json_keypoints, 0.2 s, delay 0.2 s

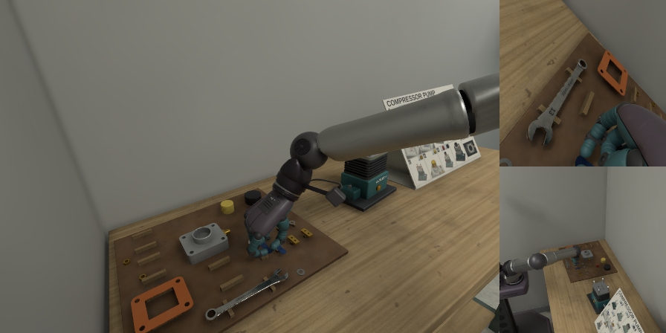R 534 74 33, 12 -3 -99, -2 100 -3, 2, tips 17 34 106, 19 58 108, 7 45 64, -10 41 58, -22 41 52. Base. Camera 177 278 417, 82 -41 -40, -48 -87 -9
{"arm": {"points": [519.3, 77.8, 152.2, 533.9, 63.1, 33.5, 533.6, 85.4, 32.8], "thumb": [17.5, 33.8, 106.3], "index": [18.7, 57.6, 107.7], "middle": [6.6, 44.5, 63.9], "ring": [-10.2, 41.3, 57.9], "little": [-21.6, 41.3, 52.3]}, "base": [0.0, 0.0, 0.000]}

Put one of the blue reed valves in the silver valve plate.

{"arm": {"points": [540.8, -1.8, 204.5, 550.7, -19.1, 85.7, 556.5, 0.1, 85.1], "thumb": [17.6, 37.2, 104.9], "index": [18.6, 54.5, 106.4], "middle": [6.6, 44.6, 63.9], "ring": [-10.4, 41.4, 57.8], "little": [-21.3, 41.3, 52.1]}}
